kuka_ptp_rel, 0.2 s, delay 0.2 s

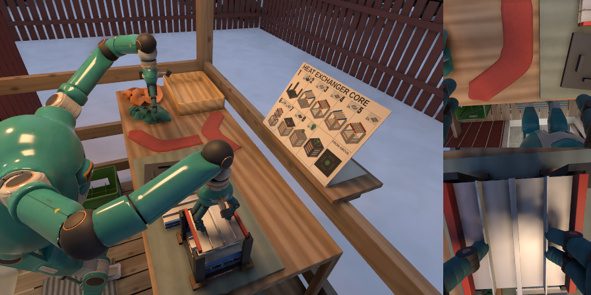R joints 126 82 -81 76 -75 103 17, 560 -383 169, 0 0 -100, -99 -11 0, 61, tips 0 -40 145, 12 38 147, -12 38 146. L joints 145 78 -83 103 -57 105 -30, 439 207 244, 0 0 -100, 0 -100 0, 126, tips 0 75 145, 12 -74 147, -12 -74 147. Torso joints 379. Camera 436 -808 770, 23 75 -61, 96 -26 4

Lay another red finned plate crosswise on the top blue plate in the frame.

R: PTP_REL {A1 -2.02, A2 0.60, A3 -0.13, A4 1.81, A5 -0.20, A6 -2.28, A7 0.54}
R: GRIP(46.5)
